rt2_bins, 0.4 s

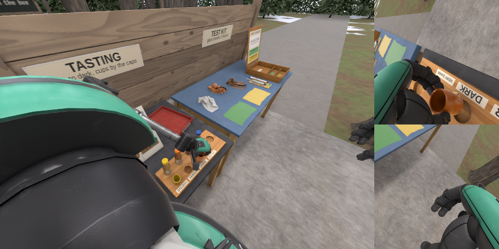R 520 -135 422, 0 0 -100, 99 14 0, 50, tips 15 14 124, 24 79 125, 6 79 126, -10 40 66, -21 39 59. L 373 264 99, 11 20 -97, -90 43 -1, 33, tips 15 -22 124, 24 -71 125, 6 -70 125, -10 -43 56, -22 -42 51. Base. Head 45 45. Camera 58 58 697, 50 50 -71, 71 -71 0

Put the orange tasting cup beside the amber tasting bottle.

0 128 128 128 128 128 128 121 128 128 128 128 128 128 128 128 128 128 128 128 128 128 128 88 131 121 128 128 128 205 128 128 128 128 128 128 128 128 128 128 128 128 128 128 128 128 128 128 128 128
